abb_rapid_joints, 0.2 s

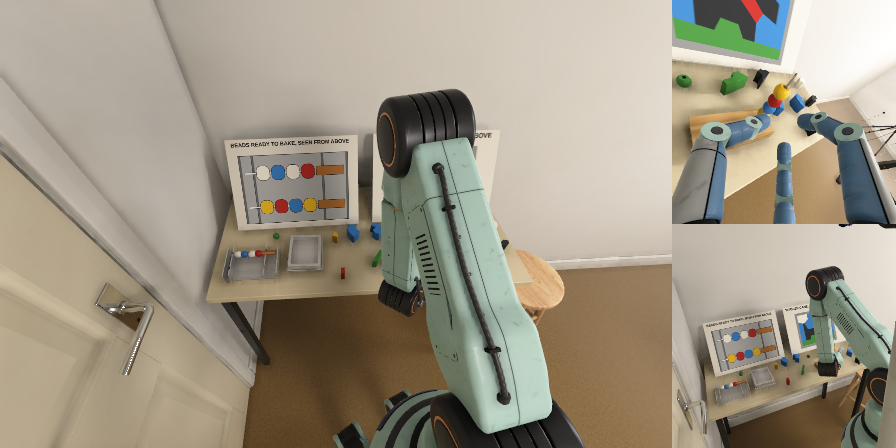R joints 17 44 143 50 -75 99, 297 -299 875, 29 -87 -39, -93 -35 8, 36, tips 0 -26 147, 23 13 147, -22 13 146. Torso joints 272. Base. Camera 42 173 1519, 58 -31 -75, -47 -88 0
MoveAbsJ [16.6,44.5,143.4,50.0,-74.6,99.4], vmax, fine, tool0;
g_MoveTo 36.0;
Set_thumb [0.0,-26.4,146.7];
Set_index [22.5,13.2,146.7];
Set_middle [-22.0,13.0,146.3];
Set_torso [272.3];
Set_base [0.0,0.0,0.0];

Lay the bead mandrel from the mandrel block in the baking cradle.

MoveAbsJ [14.7,54.1,141.6,51.4,-88.8,106.6], vmax, fine, tool0;
g_MoveTo 36.4;
Set_thumb [0.0,-26.8,146.8];
Set_index [22.7,13.1,147.1];
Set_middle [-22.2,13.1,146.4];
Set_base [-0.2,-0.1,0.0];
